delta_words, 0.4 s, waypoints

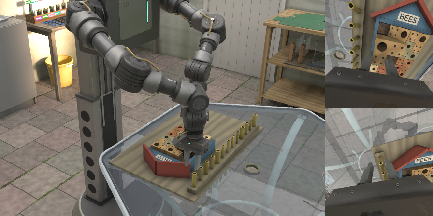R 118 897 1233, 0 100 0, -81 0 59, 34. L 139 888 1438, 1 100 0, -81 1 59, 35. Base. Camera 1772, 0 47 88, 100 -1 0

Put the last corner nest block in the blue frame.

R right 0 tipaway 0 L right 1 down 25 away 2 cw 1 close 35 B500500500
